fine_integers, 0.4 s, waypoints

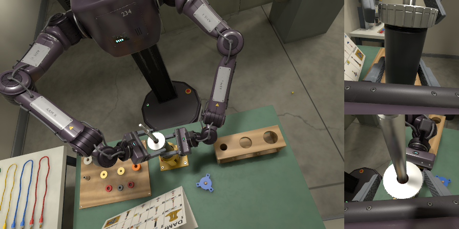R 547 -25 1017, -23 71 -67, 95 31 0, 88. L 548 -24 929, -10 -99 -10, -100 10 0, 60. Base. Camera 816 132 1745, -44 -8 -89, 25 95 -21
54693,-2489,101704,-14025,-19352,-6227,8780,54850,-2438,92936,12096,-13318,10908,5979,0,0,0

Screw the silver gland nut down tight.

54918,-2297,101971,-7866,-21900,-3484,5980,54801,-2388,92938,12082,-13314,10897,4980,2,8,-1
